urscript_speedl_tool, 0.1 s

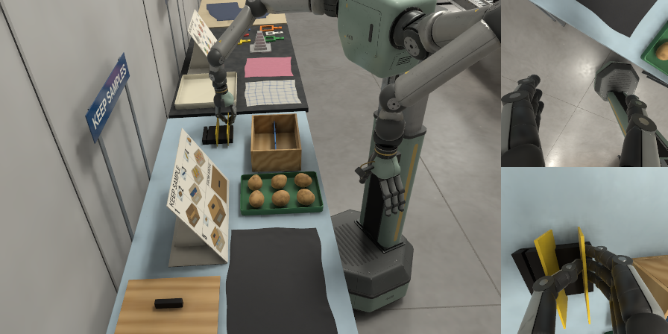R -158 989 1674, 11 99 -1, 99 -11 2, 0, tips 0 -9 144, 23 6 147, 0 6 146, -23 6 147. L 333 822 928, 0 100 0, -40 0 91, 126, tips 0 76 145, 23 -74 147, 0 -74 147, -23 -74 147. Base. Camera 1052, -3 60 80, 100 5 0

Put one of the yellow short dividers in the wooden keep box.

speedl(in_tool([0.002, 0.008, -0.100, 0.00, 0.00, 0.00]), a=5) # right
rq_move(255) # right
set_thumb([0.000, 0.000, 0.000]) # right
set_index([0.000, 0.000, 0.000]) # right
set_middle([0.000, 0.000, 0.000]) # right
set_ring([0.000, 0.000, 0.000]) # right
speedl(in_tool([0.000, 0.000, 0.000, 0.00, 0.00, 0.00]), a=5) # left
rq_move(0) # left
set_thumb([0.000, 0.000, 0.000]) # left
set_index([0.000, 0.000, 0.000]) # left
set_middle([0.000, 0.000, 0.000]) # left
set_ring([0.000, 0.000, 0.000]) # left
set_base([0.000, 0.000, 0.00])
